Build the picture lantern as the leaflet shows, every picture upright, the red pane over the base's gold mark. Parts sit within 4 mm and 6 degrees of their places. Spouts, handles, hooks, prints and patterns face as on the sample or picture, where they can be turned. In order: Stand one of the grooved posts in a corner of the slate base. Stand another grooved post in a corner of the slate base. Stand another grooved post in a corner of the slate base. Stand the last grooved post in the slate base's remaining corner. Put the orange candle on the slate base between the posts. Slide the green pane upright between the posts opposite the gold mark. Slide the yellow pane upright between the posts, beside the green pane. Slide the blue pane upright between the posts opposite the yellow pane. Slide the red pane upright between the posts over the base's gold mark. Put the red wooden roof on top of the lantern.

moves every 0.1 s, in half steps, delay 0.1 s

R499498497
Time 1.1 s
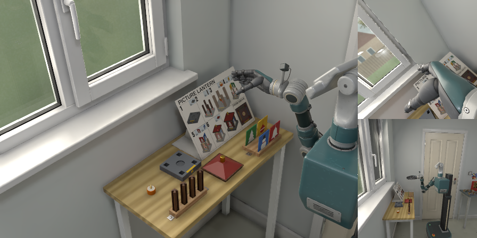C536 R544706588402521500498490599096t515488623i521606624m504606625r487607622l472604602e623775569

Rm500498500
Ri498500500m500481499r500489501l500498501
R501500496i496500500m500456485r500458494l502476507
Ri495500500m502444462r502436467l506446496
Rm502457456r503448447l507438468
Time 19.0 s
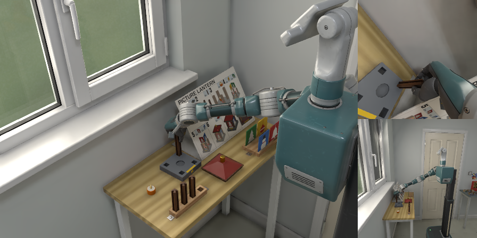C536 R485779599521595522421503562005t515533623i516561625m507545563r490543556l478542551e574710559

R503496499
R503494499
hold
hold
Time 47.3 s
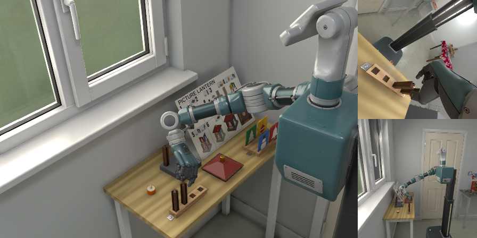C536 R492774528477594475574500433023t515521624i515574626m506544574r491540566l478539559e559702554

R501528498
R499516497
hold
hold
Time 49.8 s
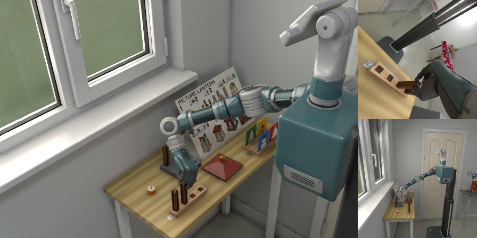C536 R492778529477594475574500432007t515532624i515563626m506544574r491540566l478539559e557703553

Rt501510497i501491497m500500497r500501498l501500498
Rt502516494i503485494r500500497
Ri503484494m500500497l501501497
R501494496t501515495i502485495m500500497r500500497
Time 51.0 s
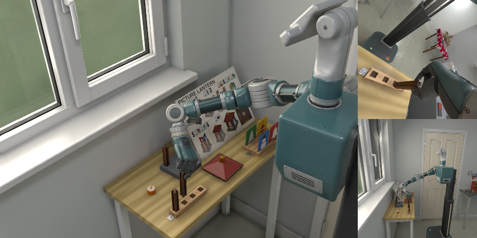C536 R491767533471594483552500414005t515533624i516562625m507544565r490541557l478541552e569700562

R500500514500544500500m500501498
R500498514500544500500i501491497r500501499
R499498516499544502500r499501499
R500500514499542502500
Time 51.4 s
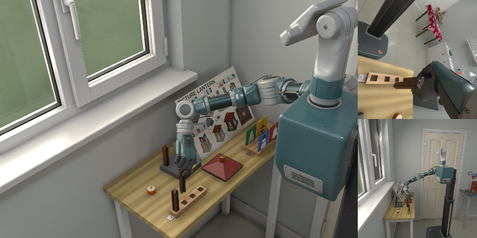C536 R491767536468594491526500403006t515533624i516562625m507545563r490541557l478541551e575701565

R500500514500542500500
R498498513500544500500
R499500516502544501500e534494514
R500500514502544501500
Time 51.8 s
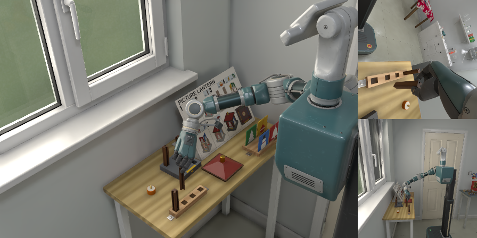C536 R491767541467594503490500400006t515533624i515562625m507545562r490542556l478542551e586701568

R497498515500542500500
R498498513499542502500
R497498515499544502500
R500500514500544500500
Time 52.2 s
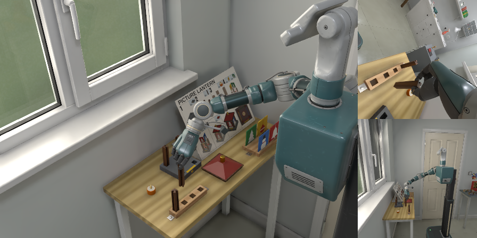C536 R490767545469594514460500408006t515533624i515562625m507545562r490542556l478542551e591700570

R498500513500544500500
R495498514500544500500
R495498514500544500500
R497498515500544500500
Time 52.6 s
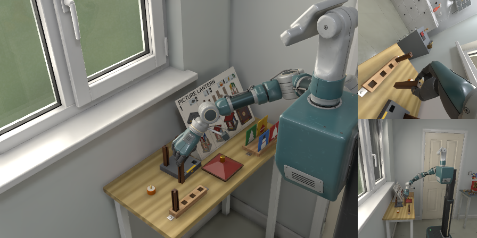C536 R490767549475594523433500426006t515533624i515562625m507545562r490542556l478542551e594699571

R500500514500544500500
R497500515500544500500
R497500515500544500500
R495498514502544501500
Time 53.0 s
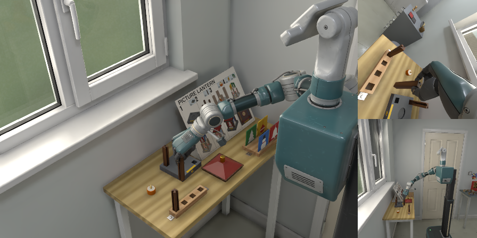C536 R490768553482594529415500447006t515533624i515562625m507545562r490542556l478542551e595701570

R497500515503544499500
R497500515500544500500
R496500517500544500500e487520487
R496500517500544500500
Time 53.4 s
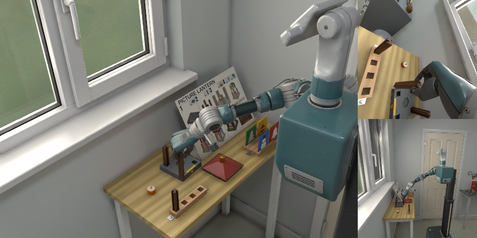C536 R489768557494594533402500480006t515533624i515562625m507545562r490542556l478542551e594708566

R496500517500544500500
R496500517500544500500
R496498517501544498500
R496500517501544498500
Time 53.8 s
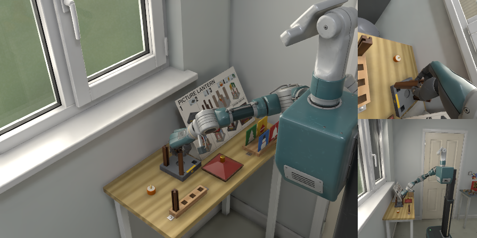C536 R488768561503594533400500508006t515533624i515562625m507545562r490542556l478542551e591711564

R496500517501542498500
R498500518502542501500
R498504518502544501500
R498508518500544500500
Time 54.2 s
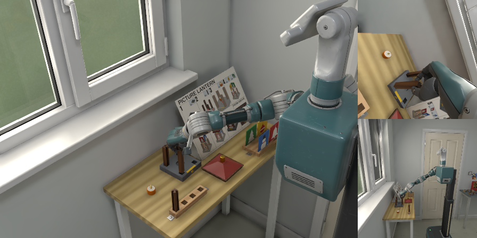C536 R488768565514594531408501539006t515533624i515562625m507545562r490542556l478542551e585715560

R497514512501536498500e465506481
R498520511501528498500
R498514506500516500500
R500506500500506500500
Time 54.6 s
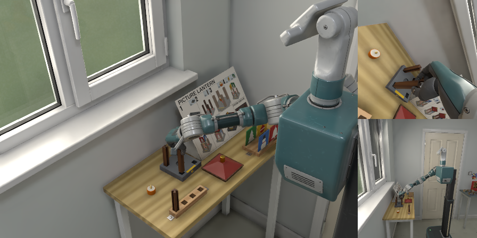C536 R488771569523594526423501563006t515533624i515562625m507545562r490542556l478542551e578717555

hold
hold
hold
R501502498502504501500
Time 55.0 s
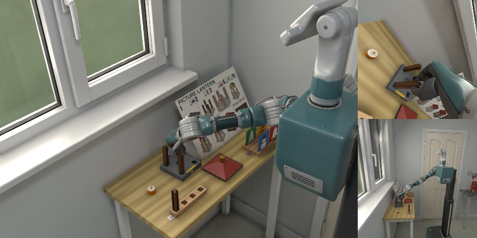C536 R488772569523594526423501564006t515533624i515562625m507545562r490542556l478542551e578718555

R503508499502508504500
R504514498
R501514498
R499508497
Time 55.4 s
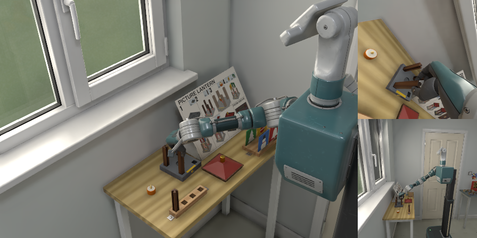C536 R488773569522594525426499567006t515533624i515562625m507545562r490542556l478542551e578719554

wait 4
R501500498t501504499i501495499
R501498498t500501500i500499500
Rt500499500i500501500
Rt500498500i500502500
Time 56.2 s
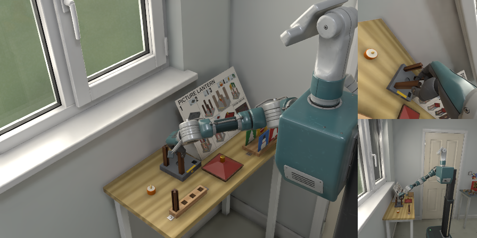C536 R488774569522594526426499567008t515531624i515563625m507545562r490542556l478542551e578719554

Rt500498500i500502500
R501496496t500497500i500503500
R501482496t500496500i500503500m500500501r500500501l500500501
R499468497t500496500i499503500m500499505r500499504
R499464497i500502500m500498507l501498505
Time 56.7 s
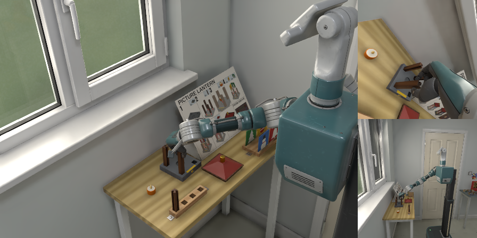C536 R488773569522594526425499567012t515529624i515566625m507545563r490542556l478542551e578719554

R499468497m500497505r500499507l500499503
R501480496t500499500i500501500m500500506l501497504
Rr500500504l501498503
Rr500500502l501499503
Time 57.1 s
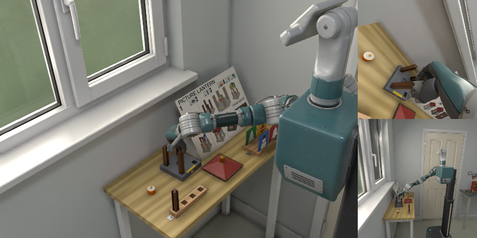C536 R488767569522594526426499567014t514526624i515568625m507542569r490540563l478540555e578717555

Rm500500502r500500502
R501498498t501502501i500497500m500500502l500501502
R500498500494500506500t501504501i500495500
R501498503488500511500i500495500
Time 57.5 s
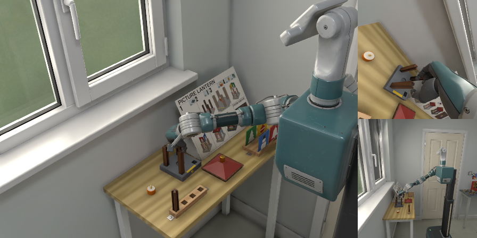C536 R488767569522594525426499567014t515526624i515568626m507543573r490540566l479539559e578717555

R504498505485500512500t500505500i500495500
R505498503486500510500t500506500i501494500
R500498500491500506500t500506500i501494500
R499498497t500505500i501494500
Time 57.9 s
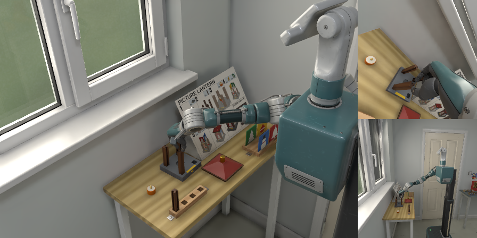C536 R488767570515598515426501567005t515533625i516561626m507543574r490540566l478539559e582717557

Rt500506500i501494500
Rt499506500i500494500
Rt500506500i501494500
Rt500504499i500496499
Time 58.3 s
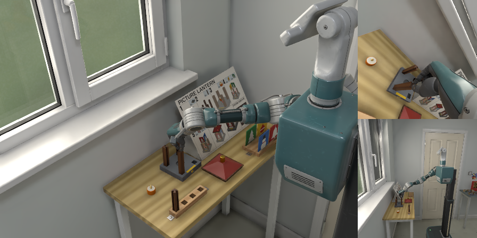C536 R488767569514598515426501567000t515539625i516554626m507543574r490540566l478539559e583717557

Rt501509497i502490497m500500499r500500499l500500499
Rm500500497r500500497l501500497
Rt500505499i500498500
Rt501506499i500497499m500500497
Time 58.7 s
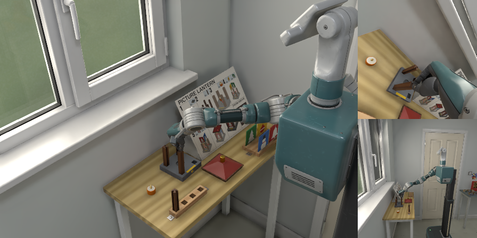C536 R488767569514598515426501567000t515540625i517551625m507544571r490540563l479539557e583717557

Rt500506498i500498499m500500499
Rt500505498l500500501
Ri500499499m500500501r500500501
Rt500502499i500501500m500500502l500500502
Rm499500503r500500502
hold
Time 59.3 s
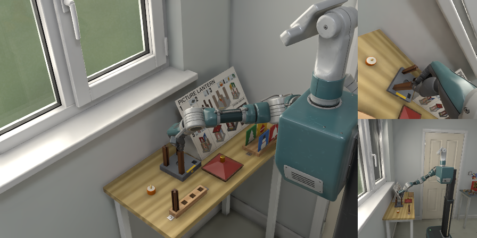C536 R488767569514598515426501567000t514538625i517550625m506543573r490540565l479539559e583717557

Rt501504499l500500501
Rm500500501
hold
Rt500504499
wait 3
R500506500t500503499
R502512501499500502500i500502500
R501516498e502500501
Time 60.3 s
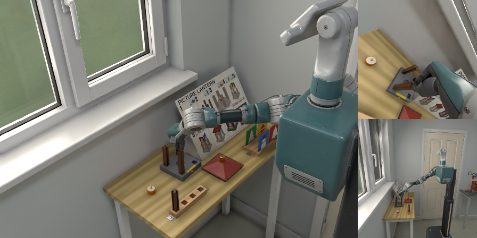C536 R488767570514598515426501567000t514538625i517550625m506543574r490540565l478539559e583718557

R503516495t500504499
R502518494t501505499i500501500
R504528493t501506498i500499499
R504540493m500500499
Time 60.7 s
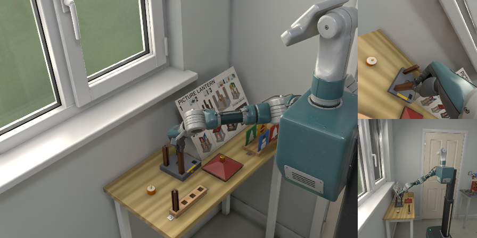C536 R488769569513598515426500567000t514539625i517550625m506543574r490540565l478539559e583718557

R506550494t501506499
R509554494t503521494i503484493m500500497r500500498l501500498
R513554495t503516497i502489496m500500497r500500497
R512546493t503512497i501491497m500500497l501500497
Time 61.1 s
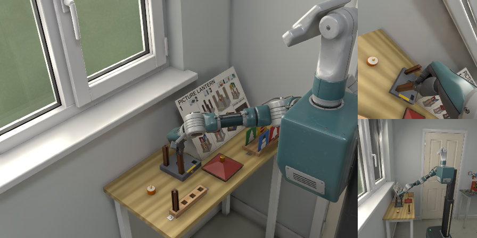C536 R487773569512598515426498567000t513541625i517551625m506544572r490540564l479539558e583719555

hold
Rm500500498r500501498l500501498
R508536496
R508526498
R507512500
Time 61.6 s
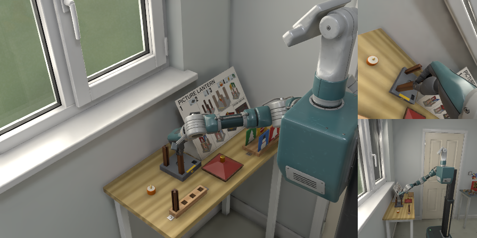C536 R487773569512598516426498567000t512541625i517551625m506544569r490541561l479540555e583719555

R506498502
R506484502
R503478499t502504499i500498500m500500501r500500501l500500501
R502476497m500500503r500500502l500499502
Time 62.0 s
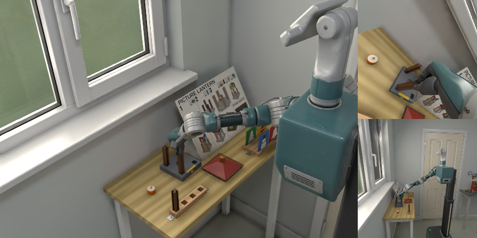C536 R488772570514598514426501567000t513541625i517551625m506544569r490541561l479540555e583719556

R502486494i500497499r500499503l500499503
Rt502507498i501495499
Ri501495498r500500501
Rt502510496i501492497l501500500
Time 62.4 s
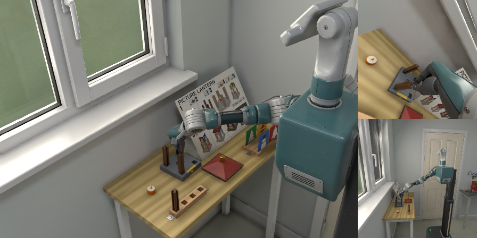C536 R488769570514598514426501567000t513541625i517551626m506544572r490540564l478539558e584718557

Rt503514495i502487495m500500498r500501498l501501498
Rt502509497i501491497m500500497r500500497
Rt502505498i501495498r500500497l500500498
Rm500500497r500500497l500500498
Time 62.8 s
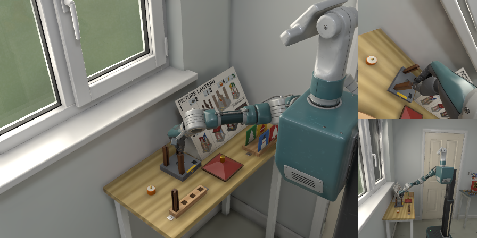C536 R488769570514598514426501567000t513542625i517552626m506544570r490541562l479540556e584718556

Rt502505498i501496499r500501498
R499492497m500500499
R499472497
R498460499498506499500e491482510
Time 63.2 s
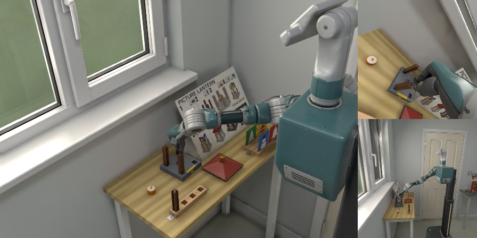C536 R488768570514598514426501567000t513542624i517552626m506544567r490541560l479540555e583718557

R495466504496518495500t502505498
R491482506497530491500r500500501
R488498507495534489500t502504498
R488506507493536488500i501497499
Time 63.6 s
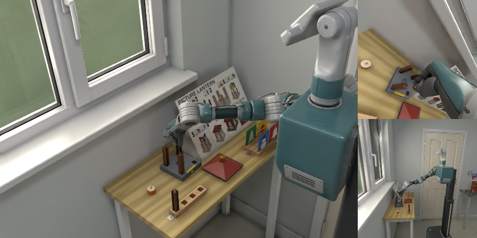C536 R487762571520598509437505577000t514541624i517552626m506544567r490541560l479540555e578715557

R492512509492536490500
R492512509492536490500
R492514509492536490500i500499499m500500501
R490514508491534492500t501504499i500500499l500500501
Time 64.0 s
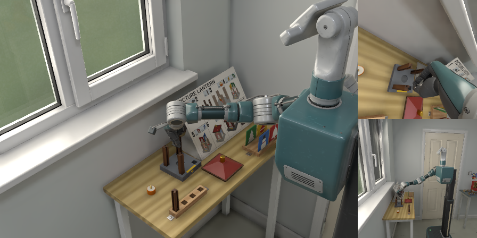C536 R485765573529596496463516591000t514540624i518550625m506544568r490541561l479540555e565714550

R490512508491534492500i500501500m500500502r500500501
R492516509490536493500t501504499m500500502r500499502l500500502
R492520509490536493500m500500502
R496526507492530494500t501504498i500502500m500500502
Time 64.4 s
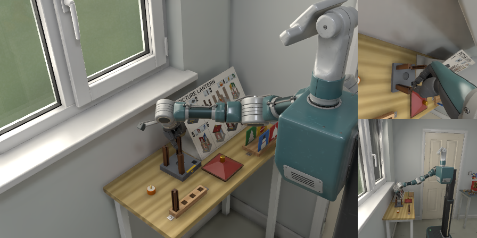C536 R483769575531593481488524596000t514539624i518549625m506544570r490540562l478540556e554709545

R496528502495520497500r500500501l501500501
R500532500498510499500
R501530498t501505499i500500499
R504522498t501505499m500500498r500500499l500500499
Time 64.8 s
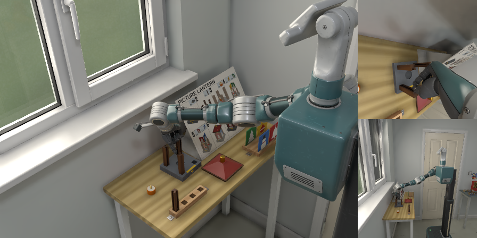C536 R482775575531592475498527596000t514539624i518549625m506544571r490540563l479540557e548707540

Rr499501498l500500498
R502502497i500502500
Rt501504498
hold
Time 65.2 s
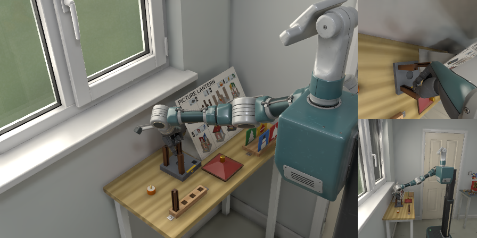C536 R482777575531592475498527596000t514539624i518549625m506544569r490541562l479540556e548707540

Rl500500501
Rt501505499i500501500l501500500
Rt501505499l501500500
Rm500500499r500500499l500500499
Rt501505498
R509498494
R513498492500502500500
R516500491
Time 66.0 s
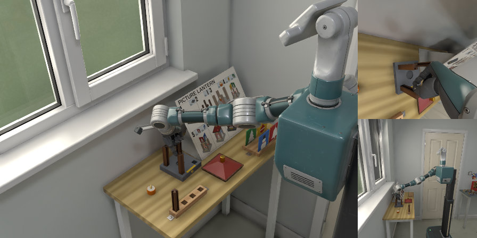C536 R484777575531592475498527596000t514539623i518549625m506544568r490541561l478540555e549709540

R509498494t501504499i501502500
R503500499498500499500
R496498502
Ri500502500
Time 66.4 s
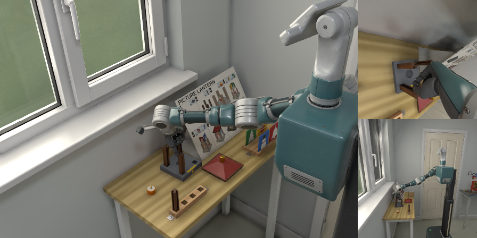C536 R484777575531592474499527596000t514539624i519549625m506544568r490541561l478540555e550709541

Rt500504498
hold
Ri500502500
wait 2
R506498494
R508500491
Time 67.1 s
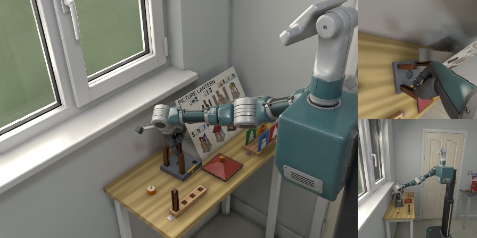C536 R484777575531592474499527596000t513539623i519549625m506544568r490541561l478540555e550708541

R510502492
R507502493
R506504494
R502502497i500502500
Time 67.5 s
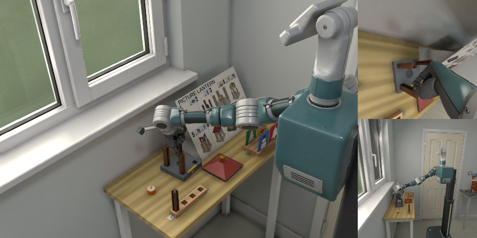C536 R485778574531592474499527596000t514539623i519549625m506544568r490541561l478540555e551710541

R497500501t500503499
R493498503
hold
hold
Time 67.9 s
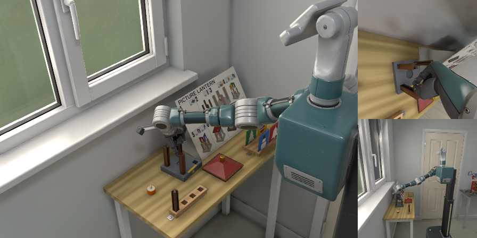C536 R484778575531592474499527596000t513539623i519549625m506544568r490541561l478540555e549709540

hold
hold
hold
R501476496i500503500
R500454493t500497500i499508501m500500501r500500501l501500501
